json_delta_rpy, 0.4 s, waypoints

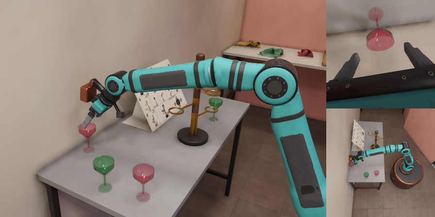R 874 435 158, 51 29 -81, -50 87 0, 100. Camera -118 902 707, 69 -59 -42, -64 -77 4

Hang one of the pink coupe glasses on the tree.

{"arm": {"position": {"x": 27.0, "y": 15.0, "z": -44.4}, "rotation": {"roll": 0.2, "pitch": -0.4, "yaw": 0.0}}}
